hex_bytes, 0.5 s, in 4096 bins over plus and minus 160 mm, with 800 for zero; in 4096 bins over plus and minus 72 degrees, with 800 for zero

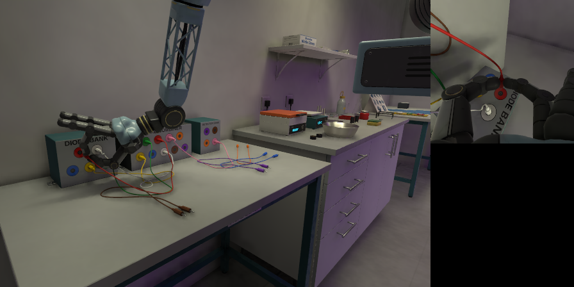R -378 223 737, -85 45 -28, -35 -87 -34, 4, tips 0 -16 158, 30 126 155, 0 11 161, -30 126 156. Camera 330, 0 24 97, 100 -2 0

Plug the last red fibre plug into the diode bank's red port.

7077FC871800800800FFF800800800800800800800800800800800800
